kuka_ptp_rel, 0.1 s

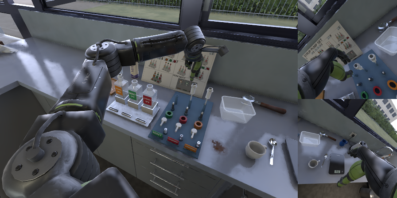R joints 98 23 -61 80 -120 100 -132, 585 -108 371, 0 0 -100, 100 0 0, 96, tips 15 -12 123, 21 106 124, 4 106 125, -13 107 122, -28 104 102. L joints 95 52 -88 81 63 -73 52, 622 359 215, 0 1 -100, -94 -35 0, 28, tips 14 -25 124, 24 -68 125, 6 -68 125, -10 -40 66, -21 -39 59. Torso joints 451. Base. Head 48 41. Camera 82 64 578, 50 56 -66, 74 -67 0

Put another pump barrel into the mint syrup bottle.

R: PTP_REL {A1 0.00, A2 0.02, A3 0.01, A4 0.05, A5 0.01, A6 0.01, A7 0.02}
L: PTP_REL {A1 0.03, A2 -0.30, A3 0.05, A4 -0.21, A5 -0.03, A6 -0.10, A7 0.06}
L: GRIP(28.1)
